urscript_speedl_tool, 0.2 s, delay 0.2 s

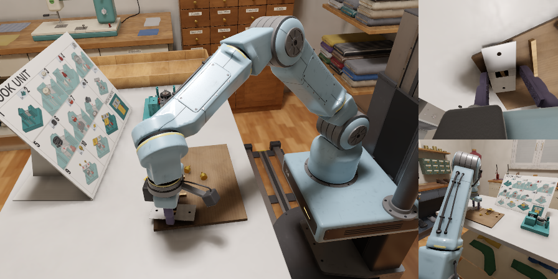R -94 514 438, 0 100 0, 9 0 100, 50. Camera 542, -2 59 81, 100 3 0

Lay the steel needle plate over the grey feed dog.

speedl(in_tool([0.000, 0.000, 0.000, 0.00, 0.00, 0.00]), a=5)
rq_move(115)
